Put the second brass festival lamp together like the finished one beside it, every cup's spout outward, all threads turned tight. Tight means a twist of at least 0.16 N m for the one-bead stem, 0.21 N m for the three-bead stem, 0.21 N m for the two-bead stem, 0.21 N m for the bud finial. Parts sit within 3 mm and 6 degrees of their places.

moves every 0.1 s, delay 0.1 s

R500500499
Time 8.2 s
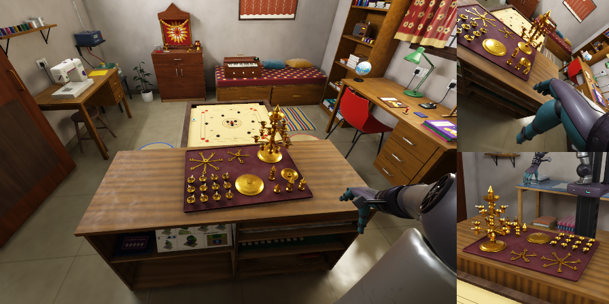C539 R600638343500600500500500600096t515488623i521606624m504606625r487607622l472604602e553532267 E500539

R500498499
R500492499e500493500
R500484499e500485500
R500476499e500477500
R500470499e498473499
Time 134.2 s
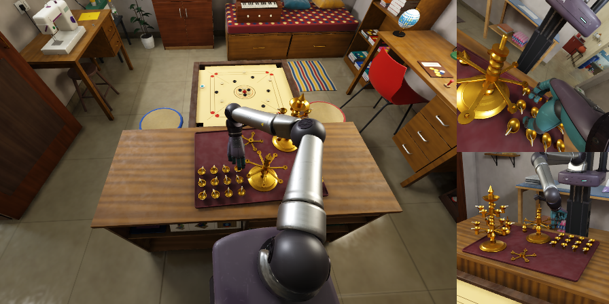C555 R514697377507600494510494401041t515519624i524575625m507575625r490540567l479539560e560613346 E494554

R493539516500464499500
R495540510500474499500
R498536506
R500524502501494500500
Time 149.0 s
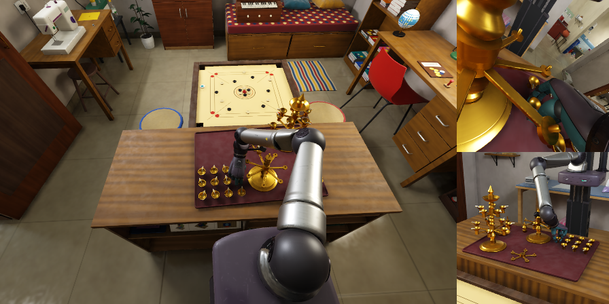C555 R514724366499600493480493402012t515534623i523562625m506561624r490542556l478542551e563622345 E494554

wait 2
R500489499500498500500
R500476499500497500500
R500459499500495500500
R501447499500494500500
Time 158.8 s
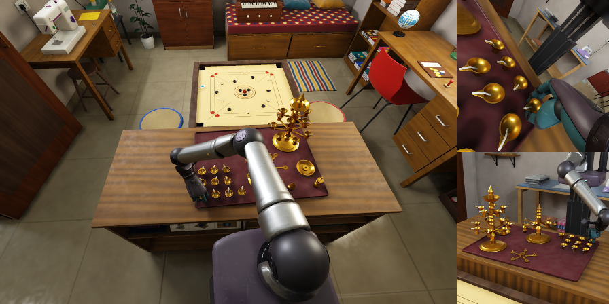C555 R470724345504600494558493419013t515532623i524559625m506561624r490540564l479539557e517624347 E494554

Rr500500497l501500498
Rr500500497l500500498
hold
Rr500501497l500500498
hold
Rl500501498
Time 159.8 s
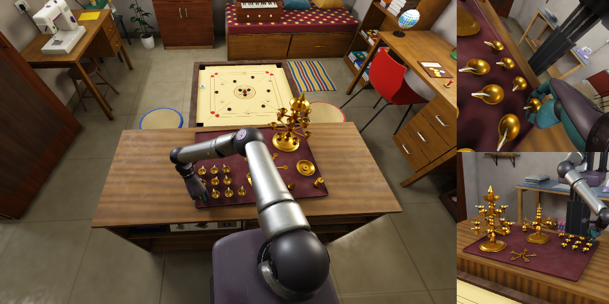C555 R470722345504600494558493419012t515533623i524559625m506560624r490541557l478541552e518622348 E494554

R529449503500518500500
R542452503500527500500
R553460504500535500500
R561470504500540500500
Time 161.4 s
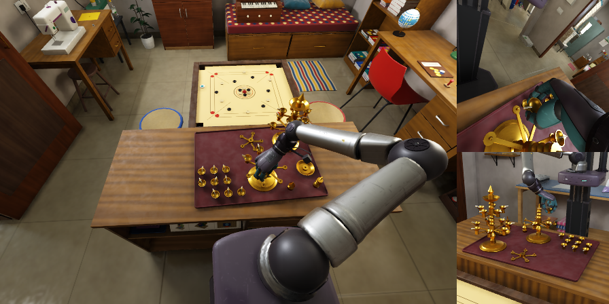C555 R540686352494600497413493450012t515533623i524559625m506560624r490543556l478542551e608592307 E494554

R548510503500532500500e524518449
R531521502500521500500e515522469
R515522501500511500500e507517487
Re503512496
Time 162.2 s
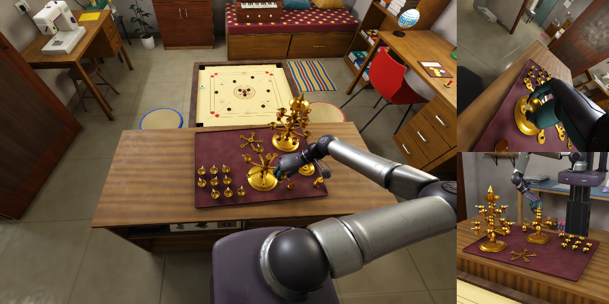C555 R559692353493600499401493492012t515533623i524559625m506560624r490543556l478542551e618601287 E494554

hold
hold
R498500499
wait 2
R498499499
hold
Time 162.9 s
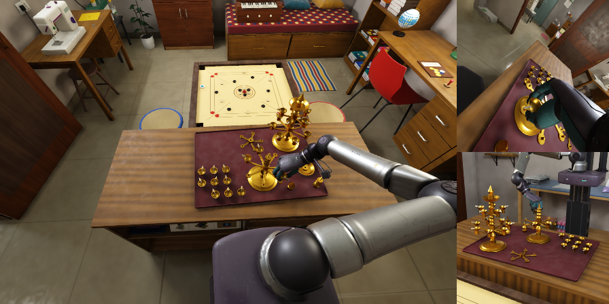C555 R559692353493600499401493492012t515533623i524559625m506560624r490543556l478542551e618601288 E494554

R499499499t500508498i499494498
hold
R500499499500501499500
R499500498500505500500
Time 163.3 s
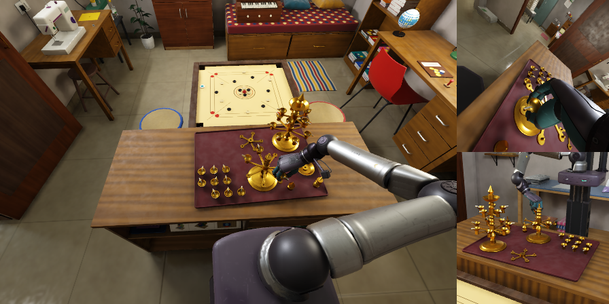C555 R559692353493600499401493492012t514533623i524559625m506560624r490543556l478542551e618601288 E494554

R499500496500509500500
R499501496500508500500
hold
R499502499
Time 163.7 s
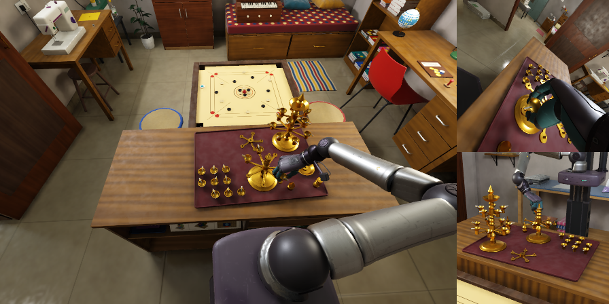C555 R559692353493600500400493500012t514533623i524559625m506560624r490543556l478542551e618600286 E494554

R499504500
R499506499
R499506499
R499506499
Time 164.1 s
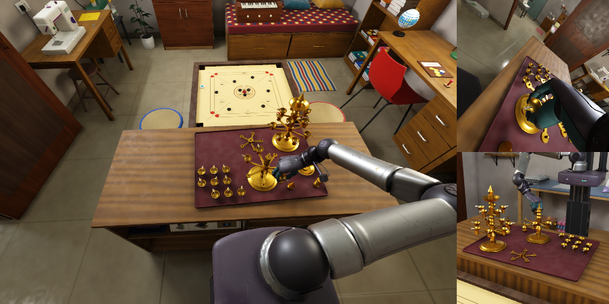C555 R559694353493600500400493500012t514533623i524559625m506560624r490543556l478542551e618601286 E494554

R499506499
R500506499t502509498
R500506499
hold
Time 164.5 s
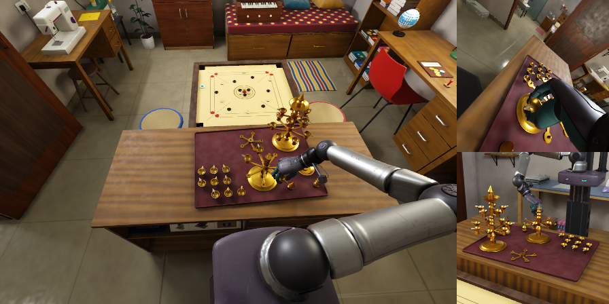C555 R559696353493600500400493500012t514533624i524559625m506560624r490543556l478542551e618602286 E494554

hold
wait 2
Rt501504499i499497499m500499500
Rt499500500i500499500m500499500
Rt500498500i500502500m500502500
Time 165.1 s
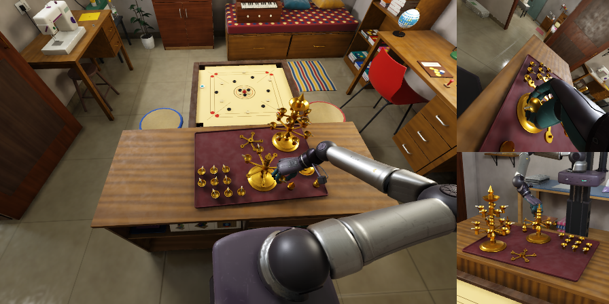C555 R559697353493600500400493500012t515533624i524559625m506561625r490543556l478542551e618603286 E494554

Rt500496500i500504500m500504500
Rt501489500i500513500m500511500r500499502l500499501
R499499499t501488500i500514500m500513500r500497503l501497503
Rm500509500r500498506l501498505
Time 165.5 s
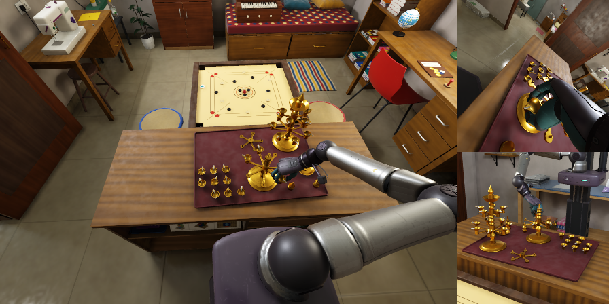C555 R559697353493600500400493500024t515527624i524565625m506566625r490543556l478541551e618603286 E494554

Rt500496500i500504500r500499504
Rl500500502
Rr500500502l500501503
Rl500500504
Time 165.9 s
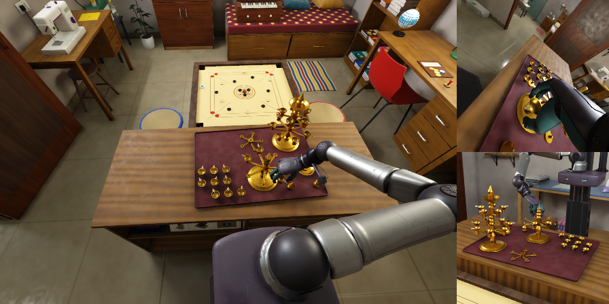C555 R559697353493600500400493500042t515518624i524575625m506575625r490540561l478539556e618603286 E494554

Rr500500502l500500502
Rr500500502l501500501
Rr500500502
Rr500500502
hold
R499497499
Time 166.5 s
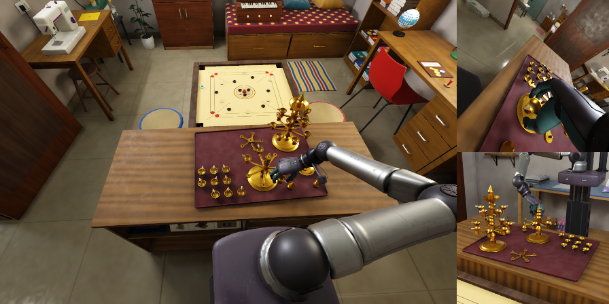C555 R559697353493600500400493500042t515518624i524575625m506575625r490540565l479539559e618603286 E494554

R499488499t500505500i500498500m500498500r500500499
R499475499500499499500t500500501i500501500m500501500r500500501
R495461499500495499500t500504500i500498500m500498500r500500499
R490454498500489500500t500498500i500501500m500501500r500500501
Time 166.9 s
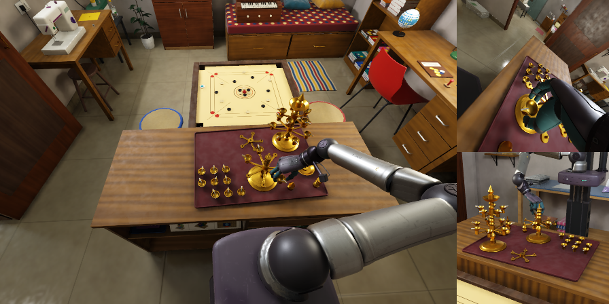C555 R559692353494600500400494500040t515520624i524575625m506575625r490540566l479539559e618601286 E494554

R480462498500478500500t500499500
R472478497500468500500i500501500
R466494498500461500500
R464503498500458500500
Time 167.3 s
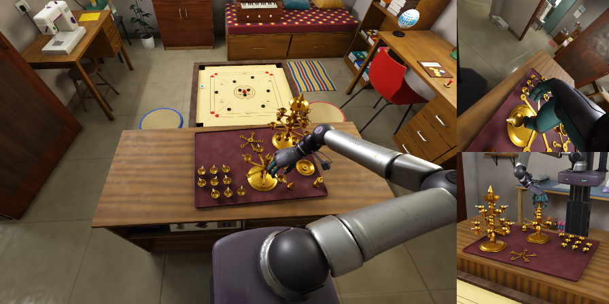C555 R552681352494600498404494474041t515519624i524575625m506575625r490540566l479539559e616594290 E494554

R463507497500458500500
R463507497500458500500
R463508496500458500500
R463507496500458500500
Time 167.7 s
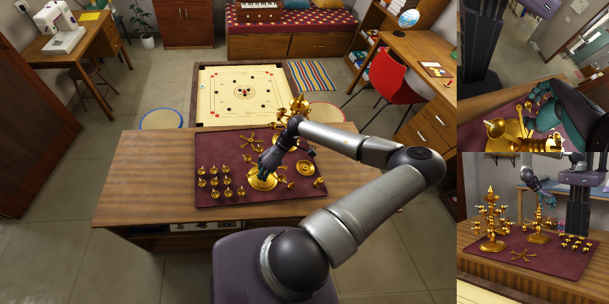C555 R540683352495600496428494431041t515519624i524575625m506575625r490540566l479539559e608597308 E494554

R463508496500458500500
R463508497500458500500e455511548
R464508497500458500500e454513544
R465509497500458500500
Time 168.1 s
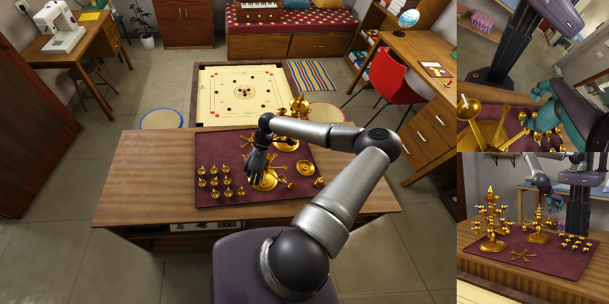C555 R528686351498600494469494405041t515519624i524575625m506575625r490540566l479539559e595600325 E494554

R468513497500458500500
R472519497500458500500
R479530497500459500500
R486540497500459500500
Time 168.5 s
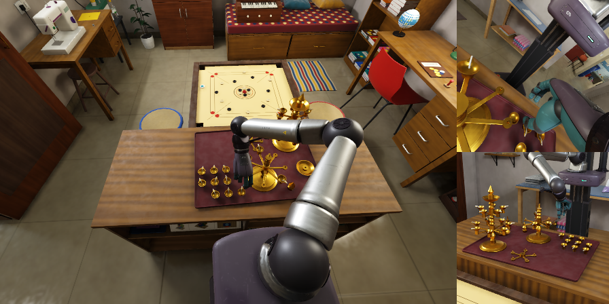C555 R518691350501600493518493402041t515519624i524575625m506575625r490540566l479539559e579604338 E494554

R493549498500460500500
R497551499500462500500
R499545499501468500500
R500535499501476500500
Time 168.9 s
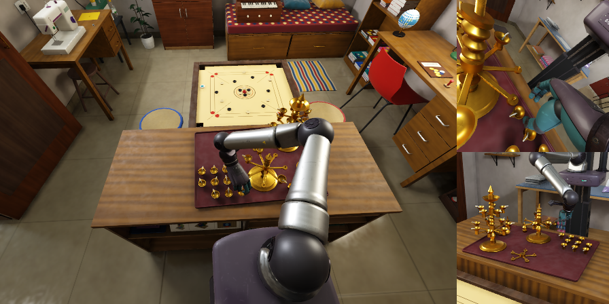C555 R515707350503600494560493420041t515519624i524575625m506575625r490540566l479539559e565611345 E494554

R501521499501486500500e489511503
Re496507501
R501502499500498500500
hold
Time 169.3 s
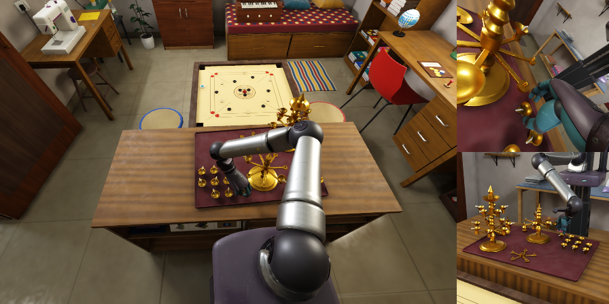C555 R515714350504600495572494431041t515519624i524575625m506575625r490540566l479539559e559615347 E494554

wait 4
R501500499
hold
hold
R501505500
R501510500
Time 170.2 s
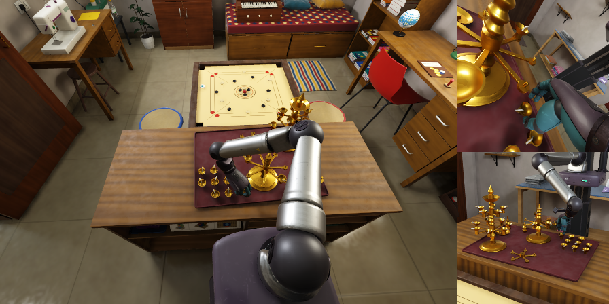C555 R516714350504600495572493431041t515519624i524575625m506575625r490540566l479539559e559615347 E494554

R501513499
R500514499t500501500
R500512499t500505499i500498500m500499500r500500499
R500511499t500505500i500496500m500496500r500500499
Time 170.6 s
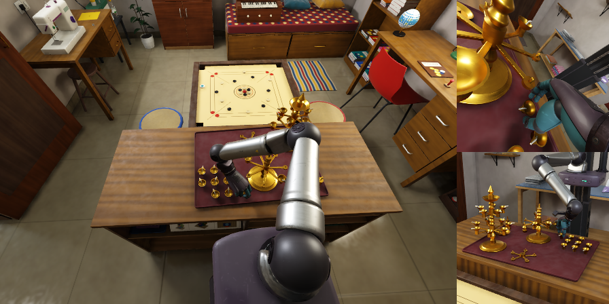C555 R516718350505600495572493431040t515520624i524575625m506575625r490540566l479539559e558617347 E494554

R501510499i500496500r499500500
R501509499t500503500i500496500m500496500r500500501
R501508499t500503500i500496500m500496500
R500506499i500496500m500496500
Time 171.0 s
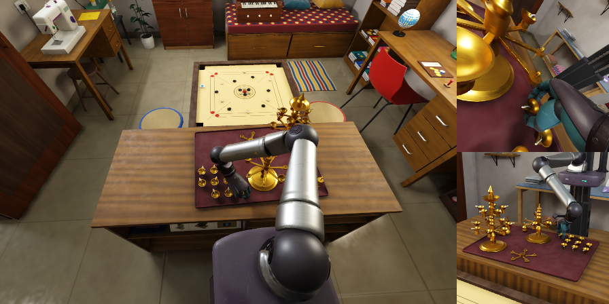C555 R516722350504600495572493431030t515525624i524570625m506570625r490540566l479539559e557620347 E494554

R500504499t500503500i500499500m500499500r500500499
Rt500501500i500499500m500499500
Rt500503499i500499500m500499500
Rt500507498i499496499m500497499r500500497l500500498
Rt501509498i499495499m500496499
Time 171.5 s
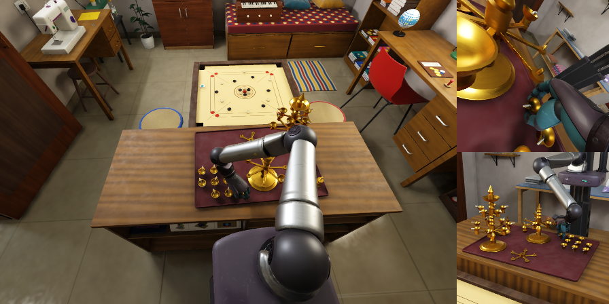C555 R515723350504600495572493431025t515528624i524567625m506567625r490540566l479539559e557621347 E494554

Rt501508498m500496499r500500497l501500497
Rt500494502i501502501m501498501r500500503l500500502
Ri501503501m501498501r500500503
Rt500498500i500501500m500501500
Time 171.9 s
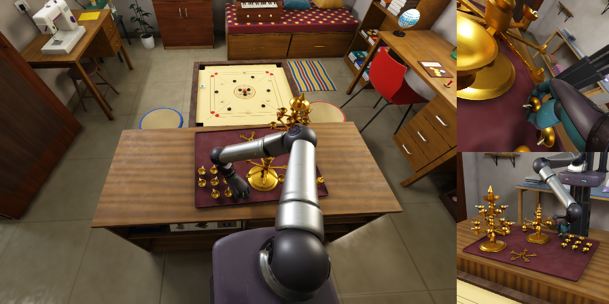C555 R516723350504600495572493431016t516533623i523564625m506564624r490540563l479539557e557621347 E494554

R501500500t500507498i499496499m500498499r500501498l500500499
Rt501512497i499493498m499496498r500500497l501500497
Rt500509498i500495499m500496499r500500497
Rr500500497l501501497
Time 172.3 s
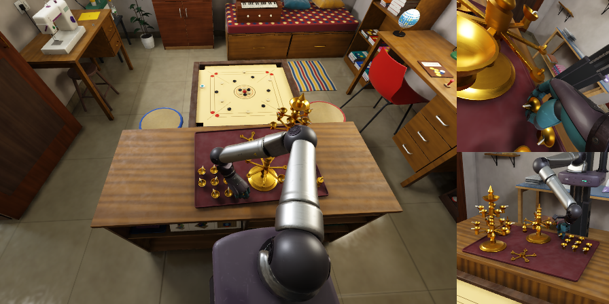C555 R516723350504600495572493431014t516534623i523563624m506562624r490540564l479539558e557621347 E494554

Rr500500497
Ri499496499r500500497l500500498
Rr500500497l500500498
Rm500497499l500500498
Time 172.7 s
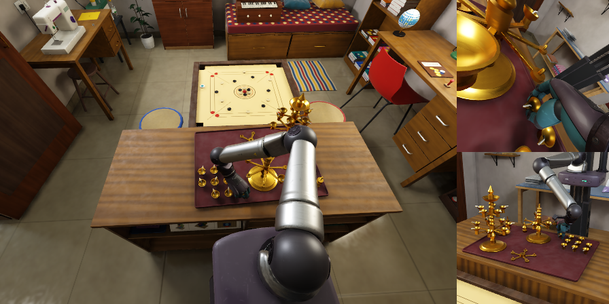C555 R516723350504600495572493431012t515535623i524563625m506562624r491540560l479540555e557621347 E494554

Rr500501498l500501498
Rl500501498
Rt501506498i500496499r499501498
hold
hold
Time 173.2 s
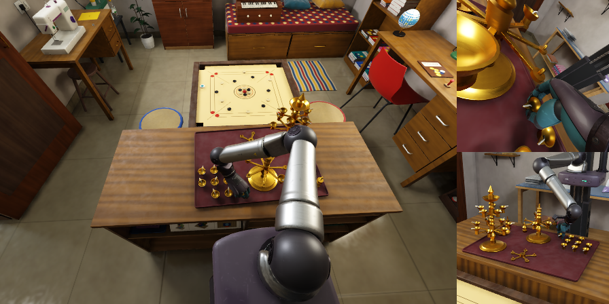C555 R516723350504600495572493431012t515535623i524563625m506561624r490541557l479541551e557621347 E494554

Rr500502499l500501499
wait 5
R501488499500503500500
R501476499500506500500
R501459500500511500500
